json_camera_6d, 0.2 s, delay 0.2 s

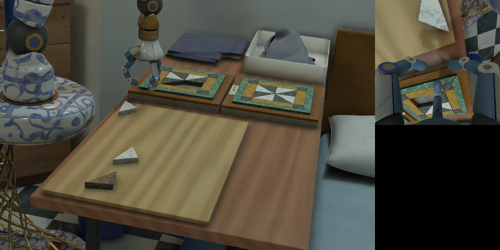R -124 -116 1876, -7 91 40, -45 -39 81, 47, tips 0 -32 133, 27 16 133, -27 16 133. Base. Camera 723, 7 -91 -40
{"arm": {"position": [-0.124, -0.116, 1.876], "rotation": [-0.891, 0.123, -0.436, -0.448, -0.389, 0.805], "gripper": 0.047, "thumb": [0.000, -0.032, 0.133], "index": [0.027, 0.016, 0.133], "middle": [-0.027, 0.016, 0.133]}, "base": [0.000, 0.000, 0.000]}

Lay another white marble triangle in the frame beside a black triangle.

{"arm": {"position": [-0.166, -0.072, 1.806], "rotation": [-0.915, 0.094, -0.392, -0.395, -0.397, 0.828], "gripper": 0.047, "thumb": [0.000, -0.032, 0.133], "index": [0.027, 0.015, 0.133], "middle": [-0.027, 0.016, 0.133]}, "base": [0.000, 0.000, 0.000]}
